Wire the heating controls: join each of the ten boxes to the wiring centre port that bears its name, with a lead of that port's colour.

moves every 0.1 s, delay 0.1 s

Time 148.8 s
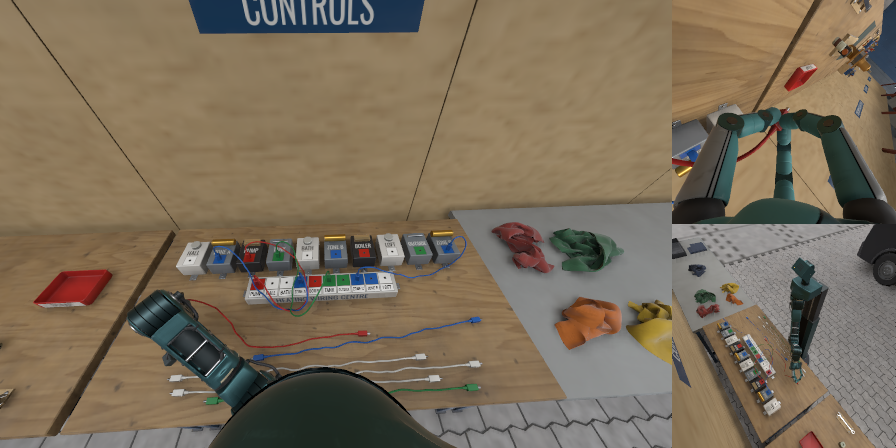C545 R386642312418548531447416489004t500487651i502501646m487508652e467640266

R546493506525492486500m521484485
R550493506524493484500i494496497m521484485
R554493507522495482500t499518490m521483485
R558493508520497480500t499518490i495497497m521483485
R559493508518499478500t499518489m521483484
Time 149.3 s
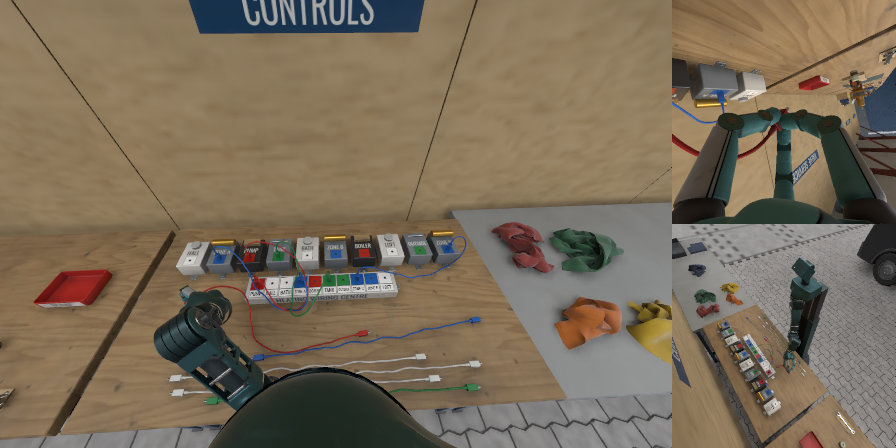C545 R412638316427554542432445452004t500487651i502501646m487508652e478645260

R559493509516502476500m521483484
R559494512513504475500t499518489m520482484
R558494515509506475500t499518489m520482483
R558494517506508475500t499518489m520482483
R557493518503509475500t499518490i496497498m520482484
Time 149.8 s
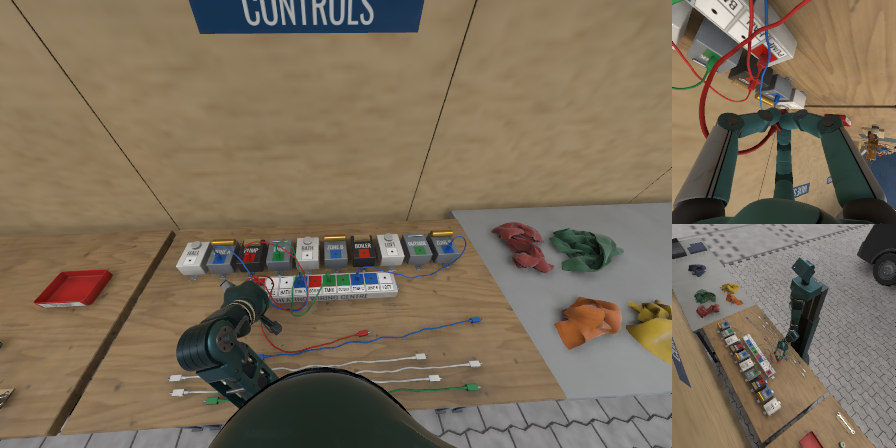C545 R440635322451566557417485446004t500487651i503501646m487508652e485647256

R557494519500510476500t499518489m520482484
R557496519498509478500t499518489m520482484
R558502518497507481500t499518489m520482483
R558510516496504484500t499518489i496498498m520482483
R552521516496501488500t499518489i497498499m520481483
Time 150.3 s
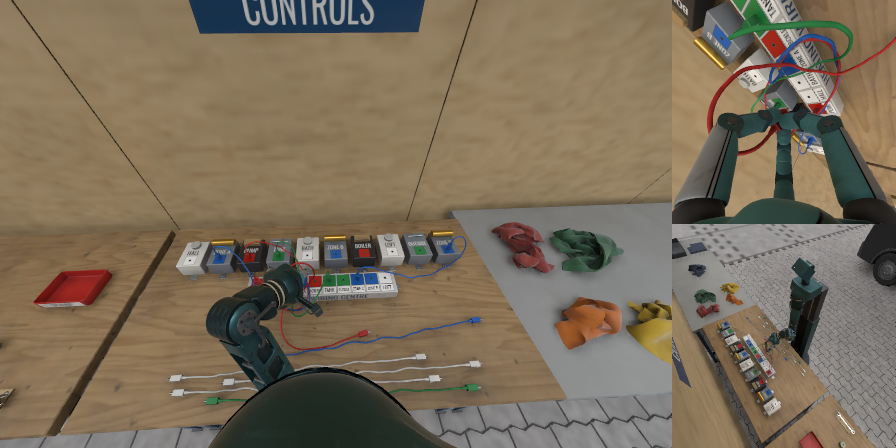C545 R471634331488578561411519458004t500487651i503501646m487507652e487647261

R539535520496497492500t499519489m520481483
R523543524497496496500t499519489m520481483
R509543524499497499500t499519488m520481483
R499535520t500518491i490494493m523487485
R496524513
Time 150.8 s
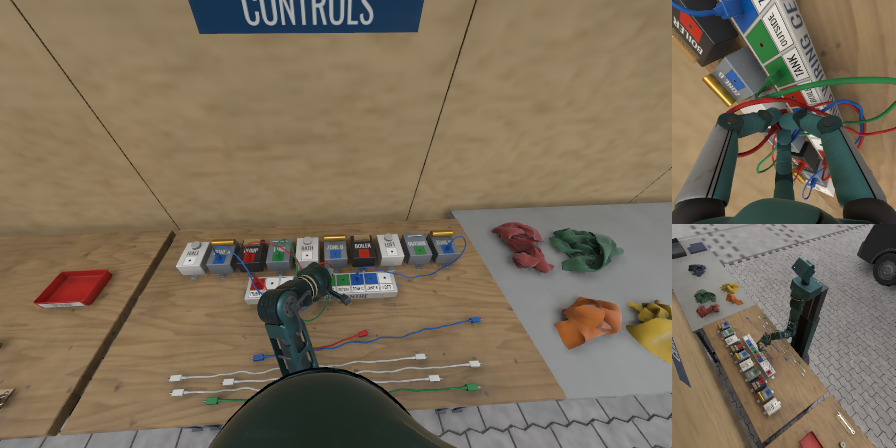C545 R488652342497583556416528454004t500487651i503501646m487507652e497649255

R497513507
Rt500517491i491495494m522487486
Rt500513493i495497497m517490490
hold
hold
hold
